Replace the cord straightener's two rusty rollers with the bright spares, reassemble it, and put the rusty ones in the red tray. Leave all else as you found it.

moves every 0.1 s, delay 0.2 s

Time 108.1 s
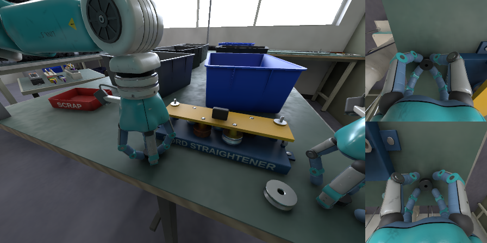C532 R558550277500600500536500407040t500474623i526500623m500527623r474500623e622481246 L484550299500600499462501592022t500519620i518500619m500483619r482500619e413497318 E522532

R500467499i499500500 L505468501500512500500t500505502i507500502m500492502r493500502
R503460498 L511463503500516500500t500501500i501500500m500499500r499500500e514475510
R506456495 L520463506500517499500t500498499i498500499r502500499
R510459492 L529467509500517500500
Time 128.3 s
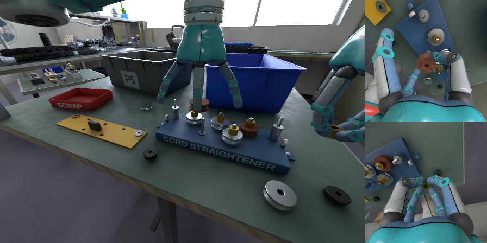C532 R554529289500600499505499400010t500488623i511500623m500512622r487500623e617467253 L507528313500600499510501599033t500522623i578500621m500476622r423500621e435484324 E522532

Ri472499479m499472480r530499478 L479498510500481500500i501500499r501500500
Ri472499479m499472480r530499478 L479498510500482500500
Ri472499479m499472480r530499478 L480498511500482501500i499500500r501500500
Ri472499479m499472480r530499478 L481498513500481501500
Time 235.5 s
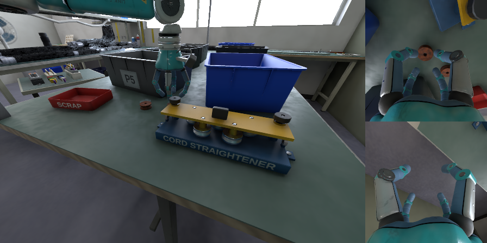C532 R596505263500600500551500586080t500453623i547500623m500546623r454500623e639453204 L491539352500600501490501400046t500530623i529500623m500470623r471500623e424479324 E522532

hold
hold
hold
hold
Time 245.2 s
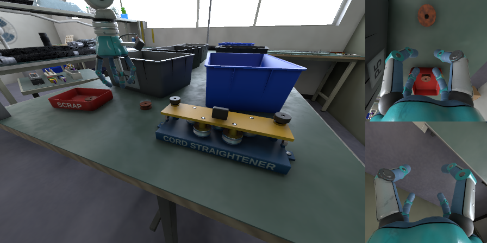C532 R601505258500600500551500586080t500453623i547500623m500546623r454500623e639452197 L452532357499600501558502419045t500530623i530500623m500471623r471500623e396454314 E522532

L529514495
L516515497
L506512498
R499498499 L501505499
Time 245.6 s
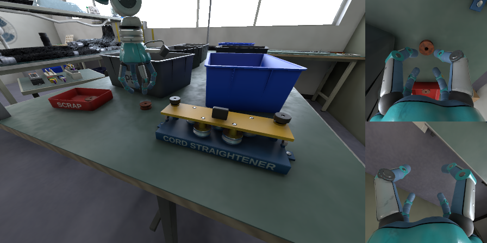C532 R601505258500600500551501586080t500453623i547500623m500546623r454500623e639452197 L467537354499600500558501419045t500530623i530500623m500471623r471500623e408456320 E522532

hold
hold
hold
L500505499
L500512499
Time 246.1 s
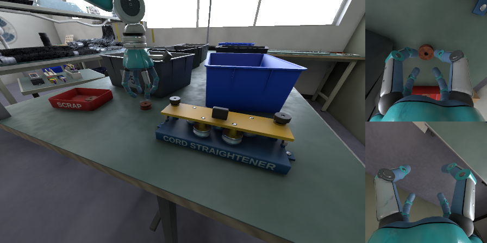C532 R600505258500600500551501586080t500453623i547500623m500546623r454500623e639452197 L468539354499600500558500419045t500530623i530500623m500471623r471500623e410458321 E522532

L500517499
L500518499
L500515499
L500511500
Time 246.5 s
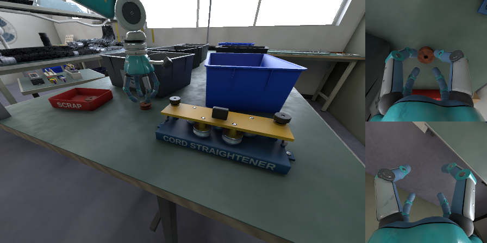C532 R600505258500600500551501586080t500453623i547500623m500546623r454500623e639452197 L468544354499600500558500419045t500530623i530500623m500471623r471500623e411461321 E522532

L500505500
L500501499
L500499499
hold
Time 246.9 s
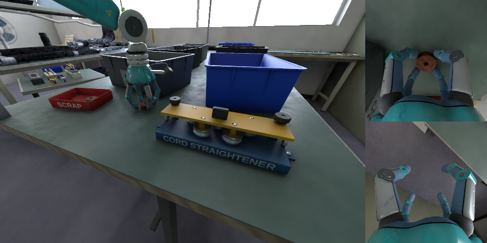C532 R600505258500600500551501586080t500453623i547500623m500546623r454500623e639452197 L468550354499600500558500419045t500530623i530500623m500471623r471500623e412464322 E522532

Lt500495500i496500500m500504500r504500500
Li495500500r505500500
Lt500494500i495500500m500505500r505500500
Lt500494500i495500500m500505500r505500500
Lt500499500i497500500m500505500r505500500
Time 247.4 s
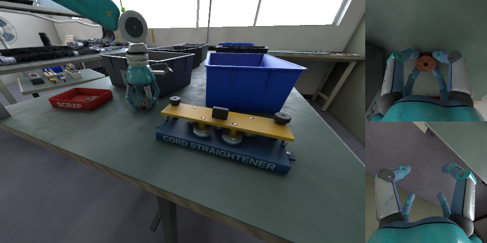C532 R600505258500600500551501586080t500453623i547500623m500546623r454500623e639452197 L468550354499600500558500419039t500526623i527500623m500474623r474500623e412464322 E522532

Lt500497499i498500499m500501499r502500499
Lt500489495i486500494m500513494r513500494
Lt500480491i474500487m500524488r524500487
L499497499t500476487i468500481m500531482r531500481
L499489500i469500482
L496479500r529500483
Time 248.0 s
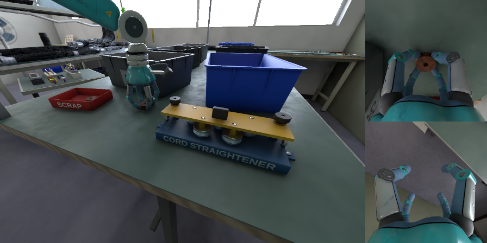C532 R600505258500600499551501586080t500453623i547500623m500546623r454500623e639452197 L468550354499600500558500419034t500524623i524500623m500476622r477500623e412464322 E522532

L486473502
L473471504
L461476506
L453483508e469489484
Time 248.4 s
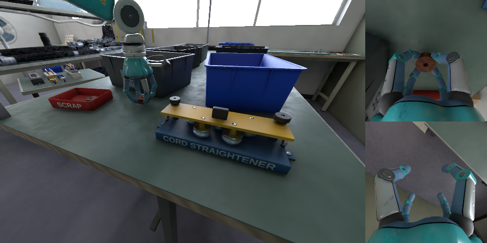C532 R600505258500600499551501586080t500453623i547500623m500546623r454500623e639452197 L465543355500600500558500419032t500523623i524500623m500477622r478500622e408460321 E522532

L450490508e472490484
L449493509e472495483
L449496509e474498483
L449498509501500501500
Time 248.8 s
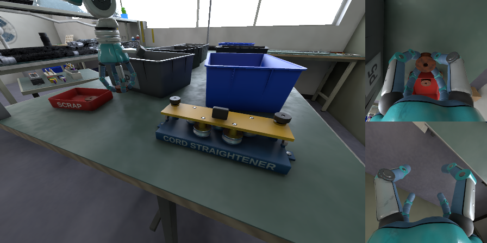C532 R600505258500600499551501586080t500453623i547500623m500546623r454500623e639452197 L447536358500600500558500419032t500522623i524500623m500477622r478500622e396455314 E522532

L449498509
L450498508
L453498507
L459498507
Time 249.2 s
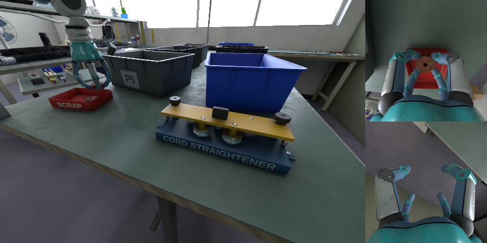C532 R600505258500600499551501586080t500453623i547500623m500546623r454500623e639452197 L425535362499600501558501419032t500522623i524500623m500477622r478500622e386455307 E522532

L468498505
L477498504
L488499502
hold
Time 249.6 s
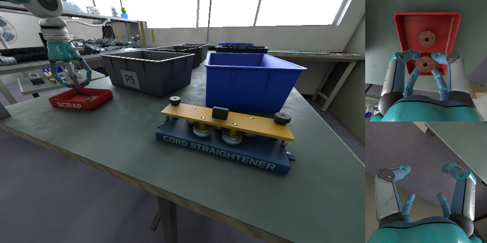C532 R600505258500600500551501586080t500453623i547500623m500546623r454500623e639452197 L408535365499600501558501419032t500522623i524500623m500477622r478500622e380456303 E522532

hold
hold
L501506499
L501514499500499500500
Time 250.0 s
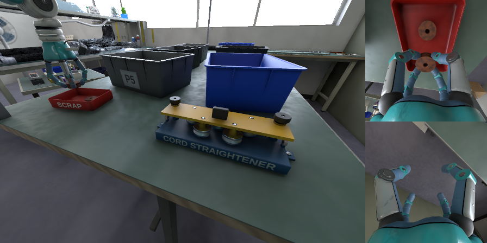C532 R600505258500600500551501586080t500453623i547500623m500546623r454500623e639452197 L405535366499600501558501419032t500522623i524500623m500477622r478500622e380456302 E522532

L500520499
L500521500
L500519500
L500515499
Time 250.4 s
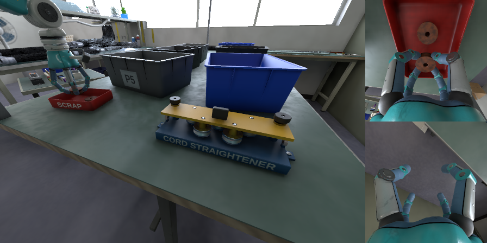C532 R600505258500600500551501586080t500453623i547500623m500546623r454500623e639452197 L405542366499600500559501419032t500522623i524500623m500477622r478500622e381458304 E522532

L499509499
L500504499e503500503
hold
L500499500
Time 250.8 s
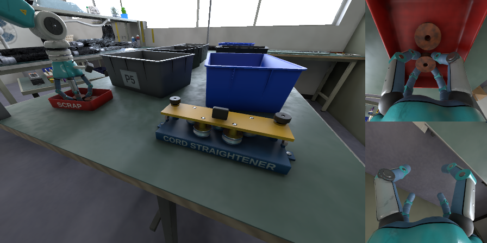C532 R600505258500600500551501586080t500453623i547500623m500546623r454500623e639452197 L405549366499600500559501419032t500522623i524500623m500477622r478500622e382461305 E522532

hold
hold
Lt500483491i476500488m500523488r523500488
Lt500494498i491500497m500509497r508500497
Lt500501500i501500500m500499500r499500500
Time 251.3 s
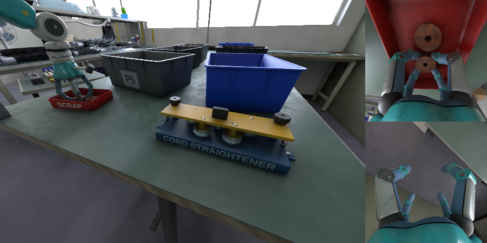C532 R600505258500600500551501586080t500453623i547500623m500546623r454500623e639452197 L405549366500600500559501419032t500522623i524500623m500477622r478500622e382461306 E522532

Lt500502500i502500500m500498500r498500500
Lt500503500i503500500m500497500r497500500
Lt500504500i503500500m500497500r497500500
Lt500508500i508500500m500492500r492500500
Li506500500m500494500
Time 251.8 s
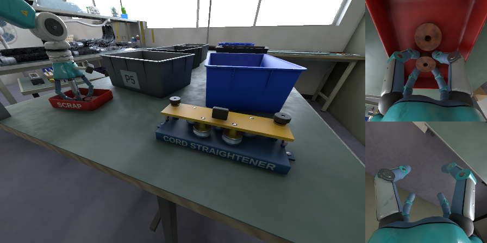C532 R600505258500600500551501586080t500453623i547500623m500546623r454500623e639452197 L405549366499600500559501419038t500525623i526500623m500474623r475500623e382461306 E522532

Lm500495500
Li502500500
hold
L500498499r499500500
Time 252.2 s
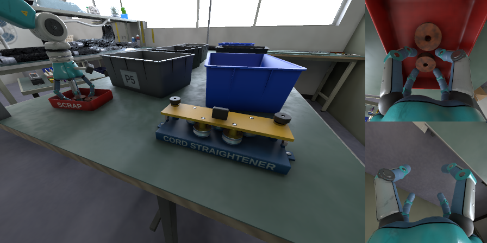C532 R600505258500600500551501586080t500453623i547500623m500546623r454500623e639452197 L405549366499600500559501419052t500533623i533500623m500467623r468500623e382461306 E522532

L500497499
L500496500
L500494500
L500487499
L500478499
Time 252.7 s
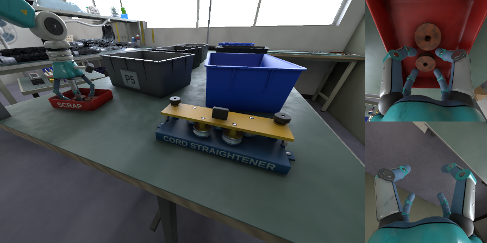C532 R600505258500600500551501586080t500453623i547500623m500546623r454500623e639452197 L405549366499600500559501419053t500533623i533500623m500467623r467500623e382461306 E522532

L500467499
L501458498
L504452493
L507452486
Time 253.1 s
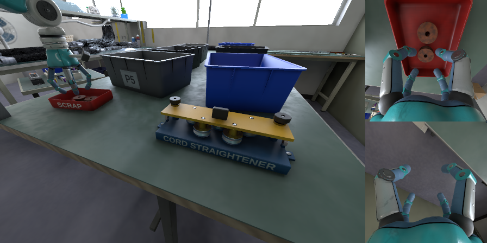C532 R600505258500600499551501586080t500453623i547500623m500546623r454500623e639452197 L405538366499600501559501419053t500533623i533500623m500467623r467500623e381457304 E522532

L512456477
L517463469
L521472462
L523480459499500499500
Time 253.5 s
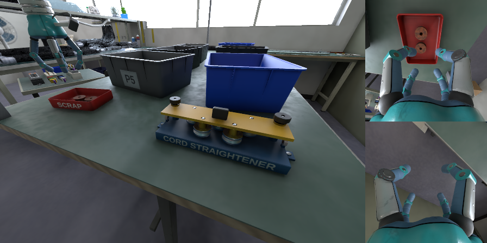C532 R600505258500600499551501586080t500453623i547500623m500546623r454500623e639452197 L408521360499600501559501419053t500533623i533500623m500467623r467500623e376450297 E522532

L523488460
L521494463
L516497470
L511498479
